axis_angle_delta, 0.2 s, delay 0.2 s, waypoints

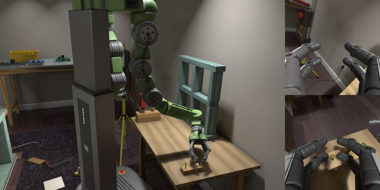R 233 -476 71, -53 -60 -60, -75 66 0, 18, tips 19 -17 146, 18 17 146, -18 16 146, -18 -17 146. L 317 375 213, 90 43 -6, 42 -84 33, 46, tips 18 31 147, 18 -31 146, -18 -31 146, -18 31 147. Base. Camera -623 -1039 743, 60 73 -31, 77 -64 1

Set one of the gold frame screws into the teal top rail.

right position: 0.1 0.0 -0.6; rotation: -0.03 -0.93 0.37 0.5; gripper: 1.8; thumb: 0.0 0.1 0.0; index: 0.0 -0.1 0.0; middle: 0.0 -0.1 0.0; ring: 0.0 0.1 0.0
left position: 0.0 0.0 0.0; gripper: 4.5; thumb: 0.0 -0.1 -0.1; index: 0.0 0.0 0.0; middle: 0.0 0.0 0.0; ring: 0.0 -0.1 -0.1
base: -0.1 0.0 0.0
